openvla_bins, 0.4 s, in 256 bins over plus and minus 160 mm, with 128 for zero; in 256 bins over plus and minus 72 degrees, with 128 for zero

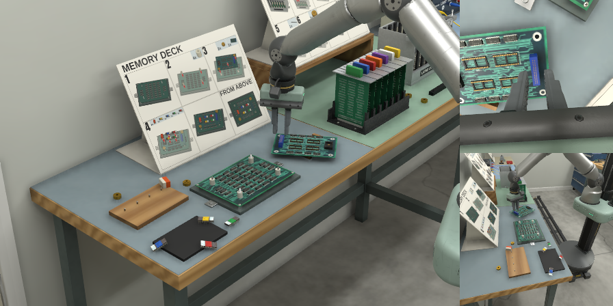R 137 -65 2062, 0 88 48, -98 -9 17, 20. Base. Camera 1004, -2 -88 -48

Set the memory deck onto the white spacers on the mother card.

130 128 130 128 127 127 46 128 128 128
